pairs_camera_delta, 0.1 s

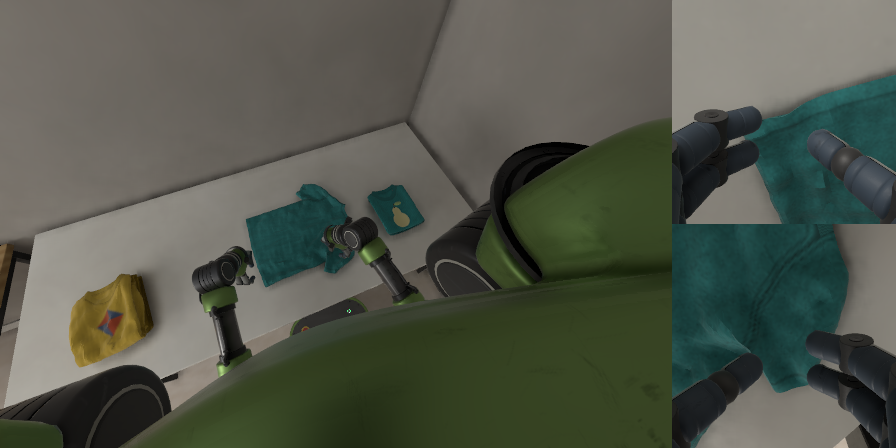R 3 93 824, 0 43 90, 90 40 -19, 26, tips 0 -22 145, 12 21 146, -12 21 146. L -305 167 795, 0 44 90, -2 -90 44, 28, tips 0 23 144, 12 -22 146, -12 -22 146. Base. Camera 881, 0 -43 -90

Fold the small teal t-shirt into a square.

R: position x=+17 y=+23 z=+8 rotation rx=+0.0 ry=+4.1 rz=+8.6 grip=+3 thumb thumb_x=+0 thumb_y=-2 thumb_z=+1 index index_x=+0 index_y=+2 index_z=+1 middle middle_x=+0 middle_y=+2 middle_z=+1 | L: position x=+32 y=+9 z=+19 rotation rx=-0.4 ry=+0.4 rz=-0.2 grip=+4 thumb thumb_x=+0 thumb_y=+2 thumb_z=+0 index index_x=+0 index_y=-2 index_z=+0 middle middle_x=+0 middle_y=-2 middle_z=+0 | base forward=+0 left=+0 turn_left=+0.0
